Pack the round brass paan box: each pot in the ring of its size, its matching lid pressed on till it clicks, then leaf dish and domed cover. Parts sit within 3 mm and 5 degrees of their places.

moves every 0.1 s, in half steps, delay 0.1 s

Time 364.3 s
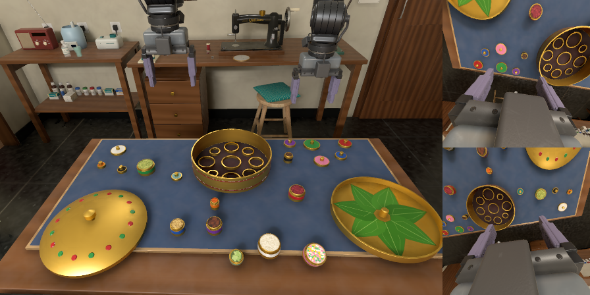C537 R468574411500600500400500504094e472526502 L564595422500600500400500504094e591529507

hold
B503499500
B509496500
B518491500
B528487500
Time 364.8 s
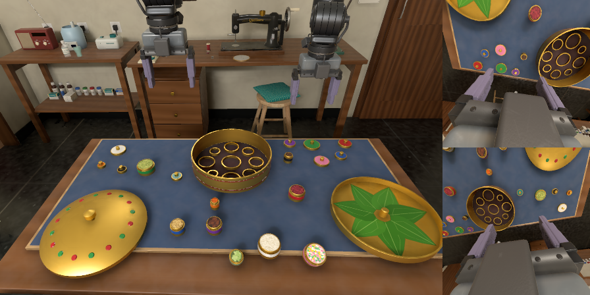C537 R466574408500600500400500504094e470526498 L562595418500600500400500504094e589529504

B537483500
B544480500
B549477500
B554474500
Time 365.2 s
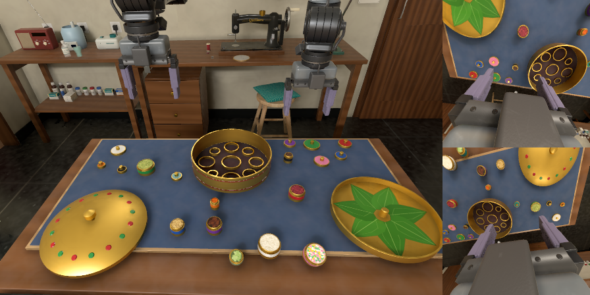C537 R457574389500600500400500504094e460526479 L552595400500600500400500504094e580529485

B557473500
B559473500
B560472499
B559472499
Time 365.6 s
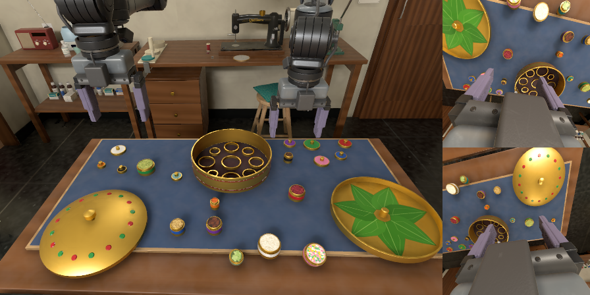C537 R443574363500600500400500504094e447526454 L539595374500600500400500505094e566529459

B556474500
B552476500
B547478500
B541481500
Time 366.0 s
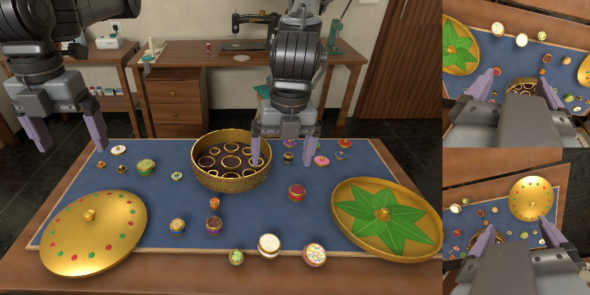C537 R431574340500600500400500504094e435526431 L526594350500600500400500505094e554529436

B534484500
B525488500
B516493500
B507497500
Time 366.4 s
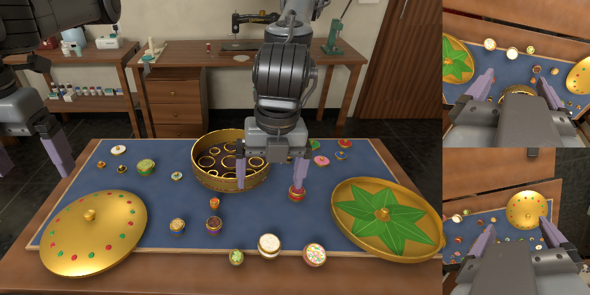C537 R424574328500600500400500504094e429526419 L520594339500600500400500505094e548529424

hold
hold
hold
hold
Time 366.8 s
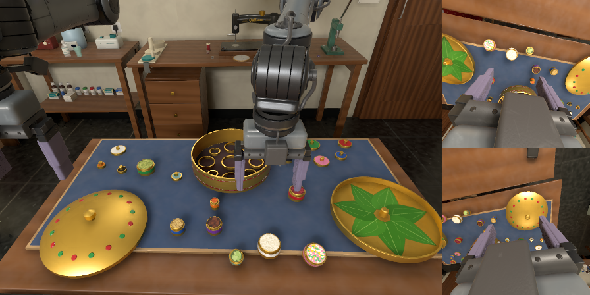C537 R425574328500600500400500504094e428526419 L520595339500600500400500505094e548529424

hold
hold
R500506500 L500506500
R500516500e500516500 L500516500e500516500
R500530500e500534500 L500530500e500534500
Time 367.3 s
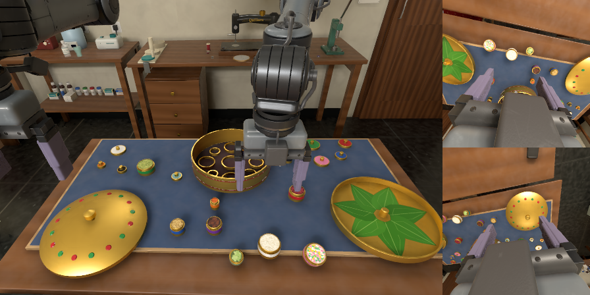C537 R424575328500600500400500504094e428527419 L520595339500600500400500505094e548530424

R500542500e500542500 L499542502e500542500
R500550500e500540500 L500550500e500540500
R500548500e500540500 L500548500e498540499
R500542500e500540500 L500542500e500540500
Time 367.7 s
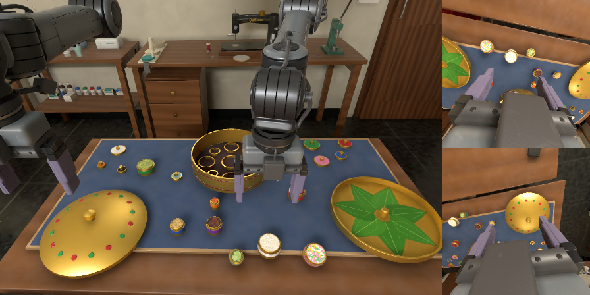C537 R424585328500600500400500504094e428537419 L520606339500600500400500505094e547539424

R500538500e500540500 L500538500e500540500
R500538500e500540500 L503538499e500540500
R500538500e500540500 L500538500e500540500
R500540500e500540500 L500540500e500540500
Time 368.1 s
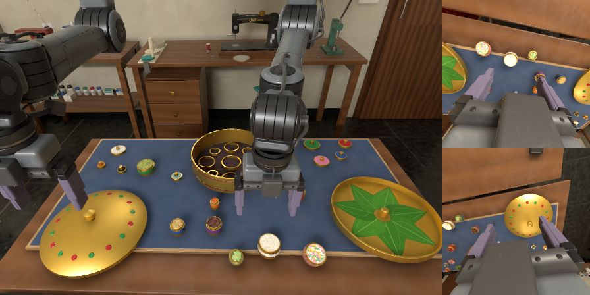C537 R424594328500600500400500504094e428546419 L520614339500600500400500505094e547548424

R500540500e500540500 L500540500e500540500
R500538500e500540500 L500538500e500540500
R500538500e500540500 L498538499e500540500
R500534500e500540500 L500536500e502540501
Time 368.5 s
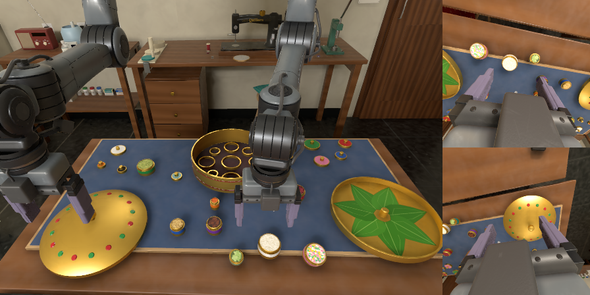C537 R424603328500600500400500504094e428555419 L520623339500600500400500505094e547557424

R500526500e500538500 L500526500e501540503
R500514500e500522500 L500512500e501524503
hold
hold
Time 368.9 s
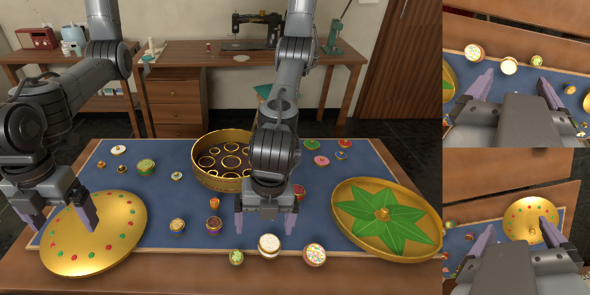C537 R424608328500600500400500504094e428560419 L520628339500600500400500505094e548562424

hold
hold
R514506509500498500460 L509504499502500501468
R528514516500496500460 L516506497
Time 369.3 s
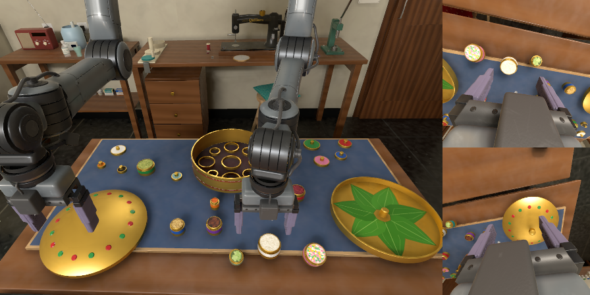C537 R425608329500600500400500504094e429560419 L521628338500600501400500505094e548562424

R545528529500494500460 L527508497504500499500
R557538537500490500500 L534512495506500500500
R567546543500488500466 L543516492507500498500
R571552544500488500500 L552520491507500498500
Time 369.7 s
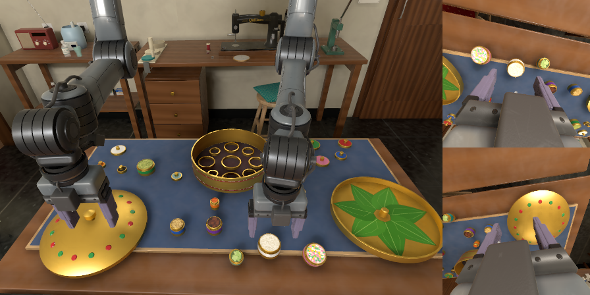C537 R438616337499600500400499497055e430562427 L528631337500600505400500505067e548562422

R571556544500488500500 L558522491509500499500
R571556544501488498500 L556524490511500500500
R571556544501488498500 L555522490509500499500
R570554542500488500500 L552522491508500501500
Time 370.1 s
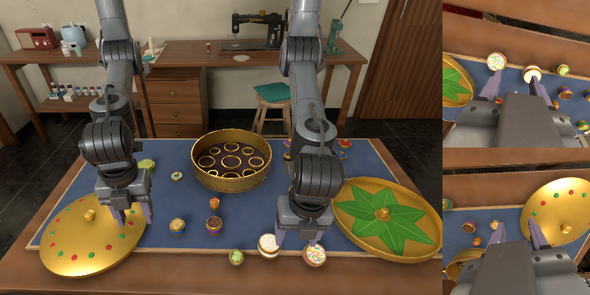C537 R454628347500600500401500487050e432563434 L540636335501599512400500505062e550561416

R564552542500490500500 L547520493506500500500
R558546535499490497500 L536516494504500499500
R546536527499492497500 L525512494504500499500
R531524520500494500500 L518508496504500499500
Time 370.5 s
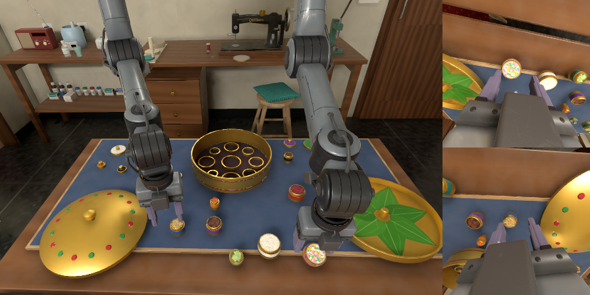C537 R466639355500600500402500480050e433563436 L549640334500599517400500505062e552559411

R514512509
L502500501
hold
hold
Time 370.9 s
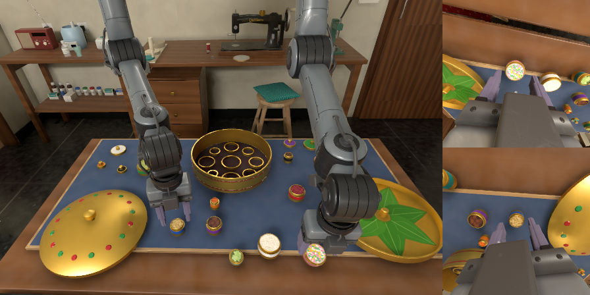C537 R468640356500600500402500479050e433563436 L550640333501598518400500505062e552559410

R502514501
R501530503
R499534502
R498530499
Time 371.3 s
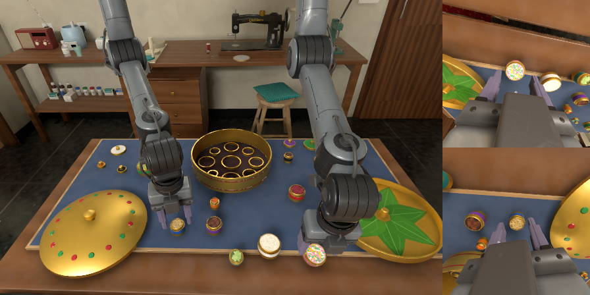C537 R468645356500600500402500479050e434563435 L550640333501598518400500505062e552559410

R501522498
R500514500
R500508500
hold
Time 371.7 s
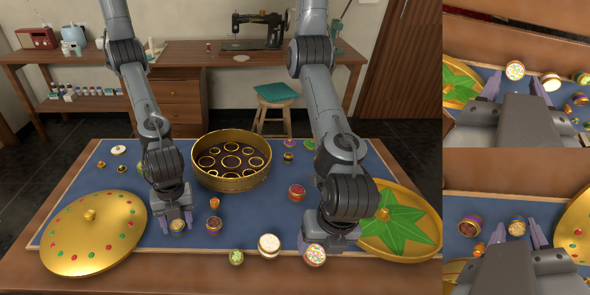C537 R468649356500600500402500479050e434563434 L550640333501598518400500505062e552559410

hold
R500498500500500500460
R500500500500500500460
R500500500500500500460
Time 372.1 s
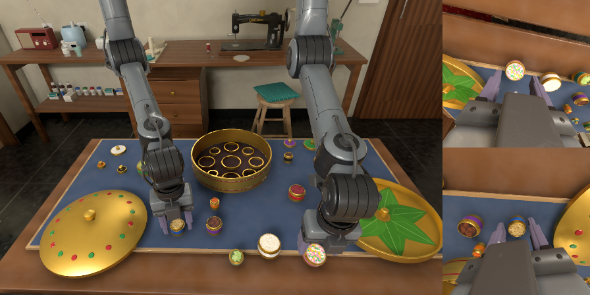C537 R468649356500600500402500479050e434563434 L550640333501598518400500505062e552559410

R500500500
R500500500500500500460
R500500500500500500463
R500498500
R503484503
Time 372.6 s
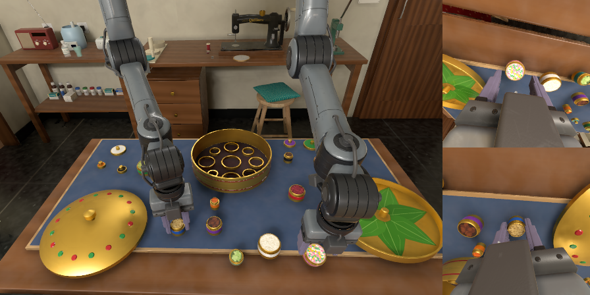C537 R468649356500600500402500479036e434563434 L550640333501598518400500505062e552559410

R509466510
R527454526
R544448543
R560452557
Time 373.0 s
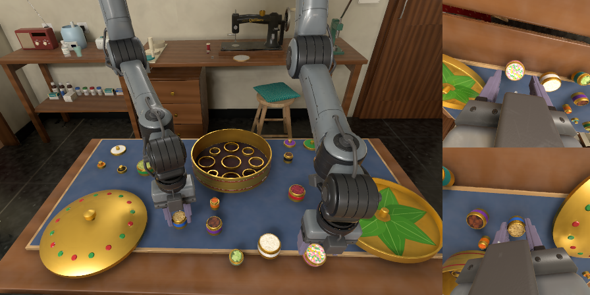C537 R472641360500600500402500479036e433563439 L550640333501598518400500505062e552559410

R570462567
R575474571
R576480574
R576486574
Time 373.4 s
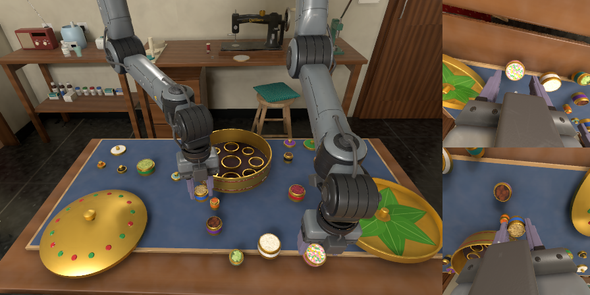C537 R488633375500600500402500479036e431563444 L550640333501598518400500505062e552559410

R576490572
R578494572
R578496572
R571498568
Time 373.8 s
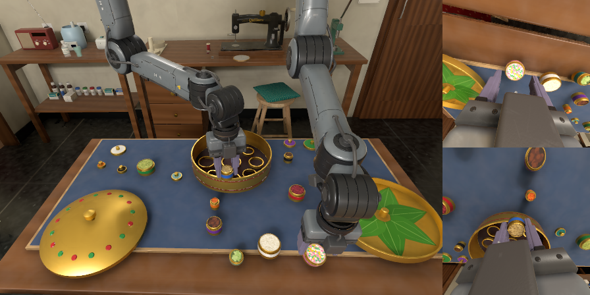C537 R505631392500600500402500479036e433563443 L550640333501598518400500505062e552559410

R565500563
R550502550
R535504534
R518502515
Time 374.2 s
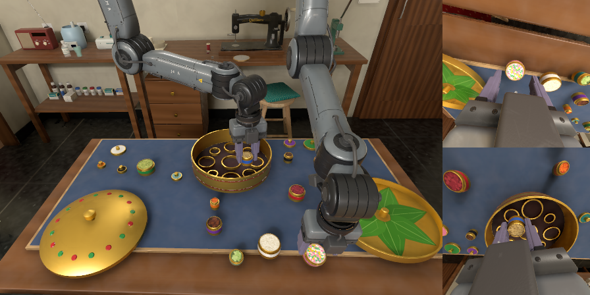C537 R518631404500600500402500479036e439563442 L550640334501598518400500505062e552559410

hold
hold
R500524500 L502508501498500499500
R500546500 L504516501496500499500
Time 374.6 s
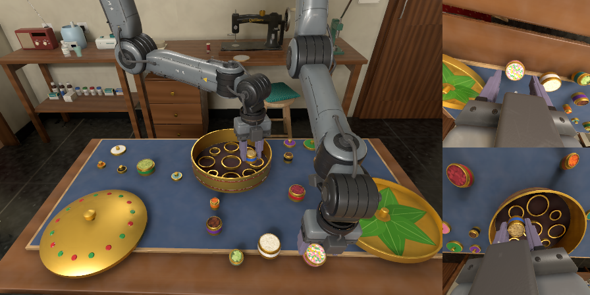C537 R520632405500600500402500479036e440563442 L550640333501598517400500505062e553559410

R499548502 L505520504496500501500
R500542500 L505522504496500501500
R500532500 L502522505496500501500
R500524500 L501522504
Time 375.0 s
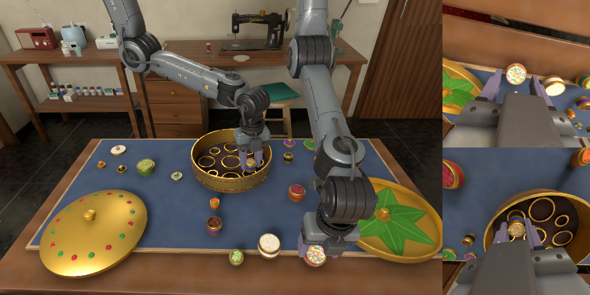C537 R519643405500600500402500479036e443562444 L551645334501599514400500505062e553559412

R500518500 L501518503498500499500
R498514499 L500512500
R501514498 L500510500
R500514500 L500508500
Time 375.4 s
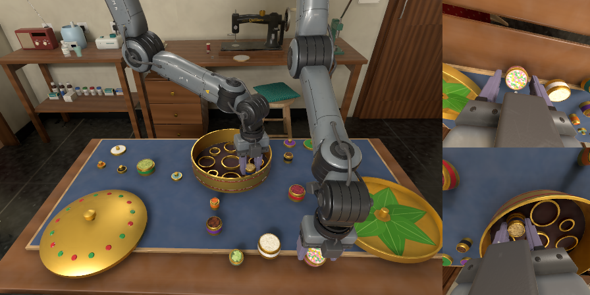C537 R519647405500600500402500479036e444562444 L551648335501599513400500505062e553559411

hold
hold
R500502500500500500510 L500500500500500500460
R500502500500500500508 L500500500500500500460
L500500500500500500460
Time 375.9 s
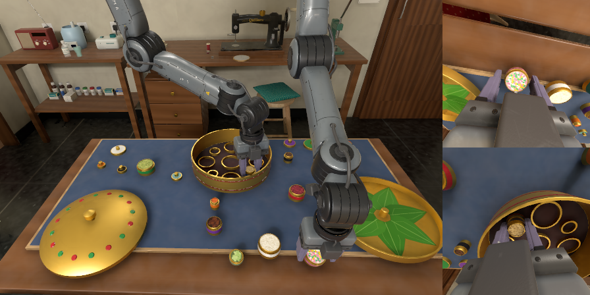C537 R519648405500600500402500479036e444562444 L551649335501599513400500505062e553559411

hold
hold
L500500500500500500460
R500496500 L499498502500500500490
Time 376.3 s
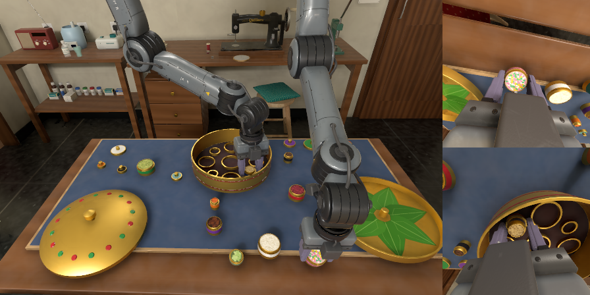C537 R519648405500600500402500479044e445562444 L551649335501599513400500505049e553559411

R500484500 L496482505500500500490
R498470499 L489466513500500500490
R496460501 L476454532497506501500
R489456502 L460448554497512503500
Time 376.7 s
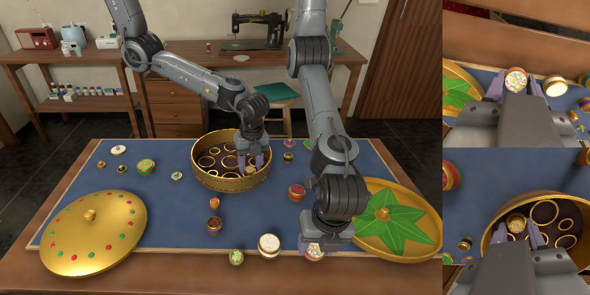C537 R519642405500600500402500479044e442563444 L549642338501599512400500507049e553561418

R468464506502502501500 L447456572494516504500
R443476505500504500526 L438466580492520504500
R420486510500506500500 L435474583492522504500
R407490512500508500500 L434478585492524506500
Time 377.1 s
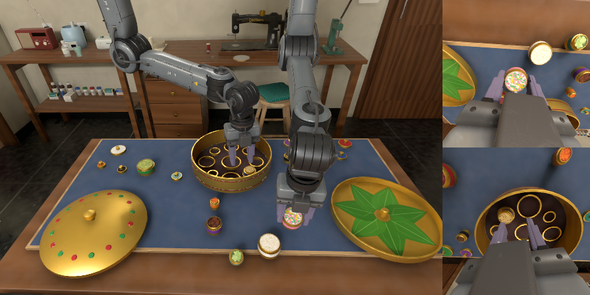C537 R508636407500600500402500481044e430563447 L536634355500600506402498521049e552563439

R403492510500510500500 L434484585492524506500
R402496512500510500500 L434488585492522506500
R404498513499508502500 L436490585492522506500
R404500513499508502500 L436490585490522505500
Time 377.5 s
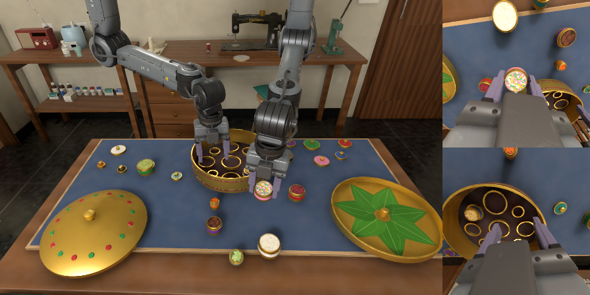C537 R486635409500600500401500488070e413561458 L521631374496600500408497538049e558561457

R403502510500508500500 L435494583490522503500
R403502510500508500500 L435496583492524504500
R403504510500510500500 L432498584492524506500
R403508510500510500500 L432498584492522506500
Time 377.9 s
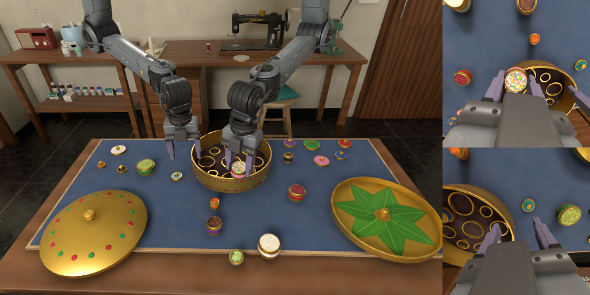C537 R464635412501600500400501495070e405554475 L506630393493599493416498554049e574558459

R405510511499508502500 L433500587492522506500
R406510509499508502500 L434502585492522506500
R408514508499508502500 L435506581492522506500
R418516511499508502500 L442508575492520504500
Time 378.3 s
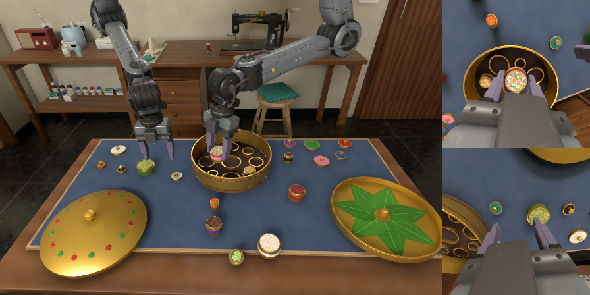C537 R443637414500600500400500501070e411547491 L492630412487598488426499568049e583557443

R438516508500506500500 L456508559495516502500
R460514505500504500500 L471508539497512503500
R482508502 L486504521
hold
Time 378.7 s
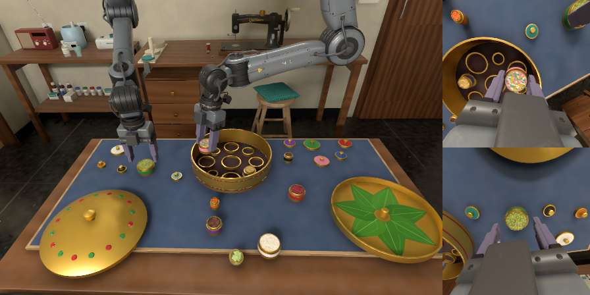C537 R434640416500600500400500505070e418545495 L485632421485598486432500574049e580559435

hold
hold
L500500500
hold
L497510501
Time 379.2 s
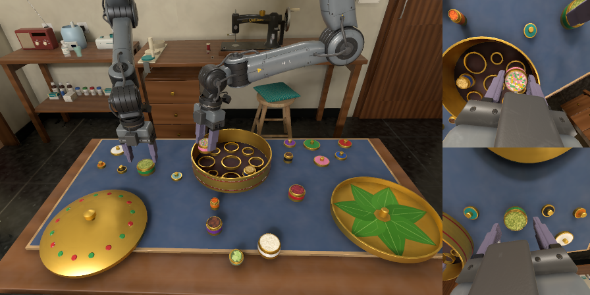C537 R434640416500600500400500505070e417545495 L485632421484598486432500574049e580559435

L497530501
L497542501
L497542501
L500536500
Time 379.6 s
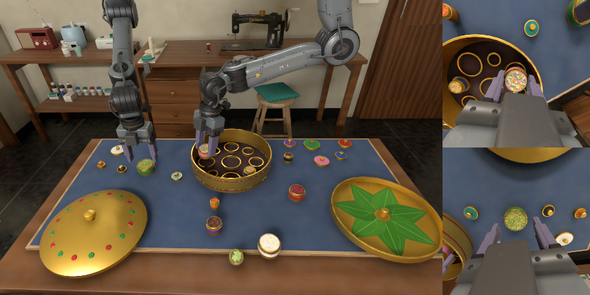C537 R434640416500600500400500505070e417545495 L484640422485598486432500574049e578560438

L502528501
R500500500 L500520500
L500516500
L500514500
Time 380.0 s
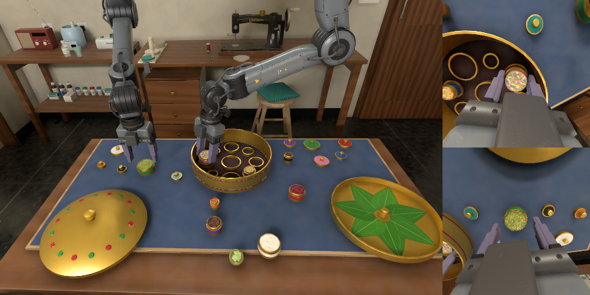C537 R434640416500600500400500505070e417545495 L484645422484598486432500574049e576560439

L500514500
L500510500500500500510
L500504500500500500508
hold
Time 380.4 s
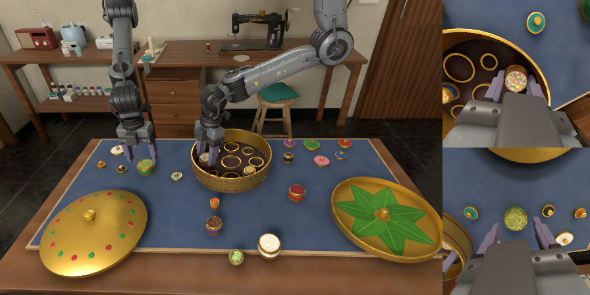C537 R434640416500600500400500505070e417545495 L484647422484598486432500574049e576560439

hold
hold
hold
L500490500
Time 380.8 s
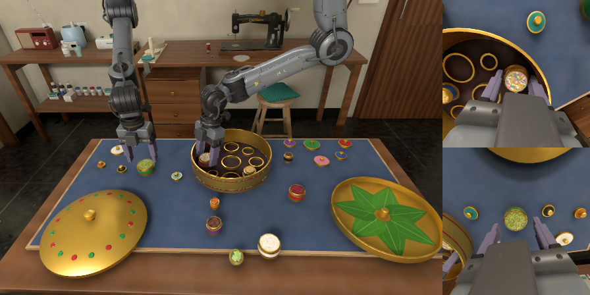C537 R434640416500600500400500505070e417545495 L484648422484598486432500574057e576560439

L501476498
L501464496
L502456494
L512460479501498498500
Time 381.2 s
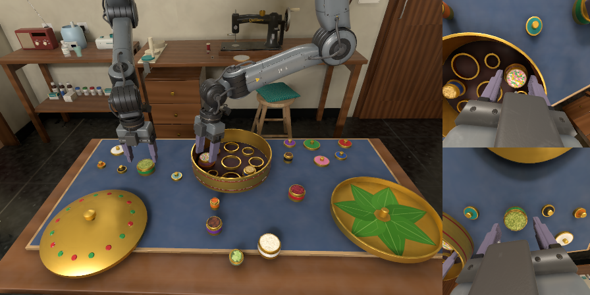C537 R434640416500600500400500505070e417545495 L484640421484598486432500574057e578559438

L524470456503492499500
L532480433505486498509
L541486419506482496500
L544490412505480498500
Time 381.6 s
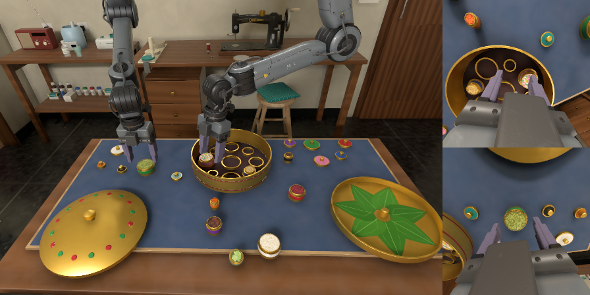C537 R434640416500600500400500505070e417545495 L491635407488598488426499567057e580558444

L547494409505480498500
L547498409506480496500
L548500407506480496500
L548500407504480495500
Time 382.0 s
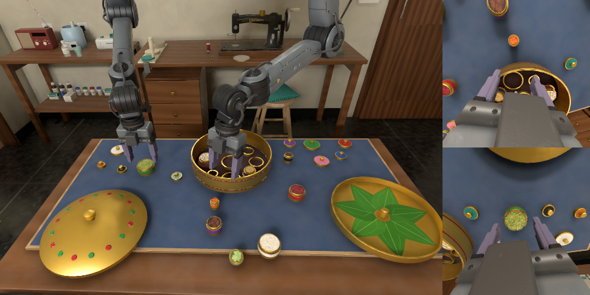C537 R434640416500600500400500505070e417545495 L502634387491599491416498555066e571560452

L549502409504480495500
L548502407506480496500
L547504409506480496500
L545506410506480496500
